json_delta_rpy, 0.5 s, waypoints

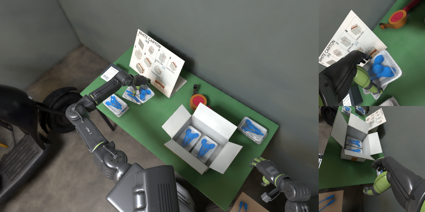R 421 -274 269, 0 1 -100, 50 87 1, 71, tips 15 4 124, 21 89 126, 4 90 125, -13 91 122, -28 92 108. L 473 496 181, -9 9 -99, -98 19 10, 96, tips 16 14 122, 21 -103 125, 4 -107 124, -13 -100 122, -28 -100 104. Base. Camera 47 -91 1311, 32 34 -89, 63 -77 -7

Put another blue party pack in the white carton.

{"right": {"position": {"x": 0.3, "y": -0.2, "z": -0.1}, "grip": 0.75, "thumb": {"thumb_x": 0.2, "thumb_y": 0.2, "thumb_z": 0.0}, "index": {"index_x": 0.0, "index_y": 0.2, "index_z": 0.0}, "middle": {"middle_x": 0.0, "middle_y": 0.2, "middle_z": 0.0}, "ring": {"ring_x": 0.0, "ring_y": -0.2, "ring_z": 0.0}, "little": {"little_x": -0.1, "little_y": 0.7, "little_z": -0.6}}, "left": {"position": {"x": -6.8, "y": -130.8, "z": 50.3}, "rotation": {"roll": -2.9, "pitch": 1.0, "yaw": -25.2}, "grip": 0.93, "thumb": {"thumb_x": 0.1, "thumb_y": -3.5, "thumb_z": 0.9}, "index": {"index_x": -1.0, "index_y": 7.0, "index_z": 2.0}, "middle": {"middle_x": 0.0, "middle_y": 0.2, "middle_z": 0.0}}, "base": {"forward": 0.1, "left": 0.0, "turn_left": 0.0}}
